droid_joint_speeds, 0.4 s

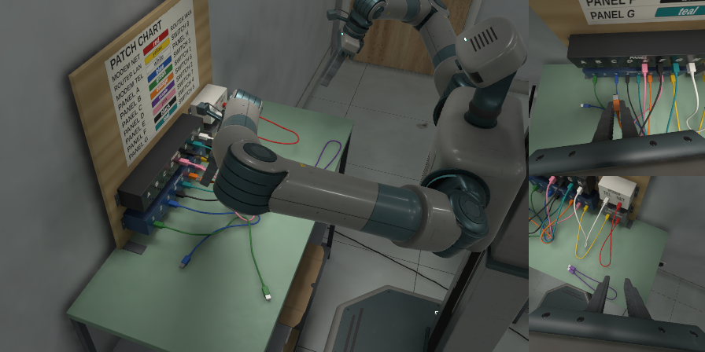R joints 100 74 -71 135 -83 93 -133, 471 -346 259, 36 10 -93, 25 -97 -1, 34. L joints 117 30 -114 109 -95 71 -93, 655 137 188, 39 5 -92, 14 -99 1, 14. Torso joints 632. Base. Camera 210 977 1054, 24 -70 -67, -94 -34 2

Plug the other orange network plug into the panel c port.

[0.00, 0.00, 0.00, 0.00, 0.00, 0.00, 0.00, 0.74, -0.17, -0.06, 0.01, -0.41, 0.01, -0.11, -0.43, 1.00, 0.000, 0.000, 0.000, 0.000]
